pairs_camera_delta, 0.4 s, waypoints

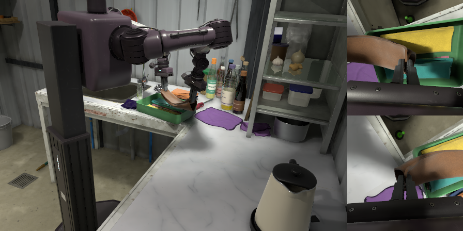R 96 -86 1415, -17 84 52, -66 -49 57, 4. L -50 -157 1552, 7 95 30, -68 -17 71, 6. Camera 676, 5 -91 -42

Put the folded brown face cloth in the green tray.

R: position x=-49 y=-31 z=+60 rotation rx=+0.5 ry=-8.4 rz=-3.9 grip=-4 | L: position x=-72 y=-21 z=+37 rotation rx=+0.5 ry=-8.4 rz=-3.8 grip=+1
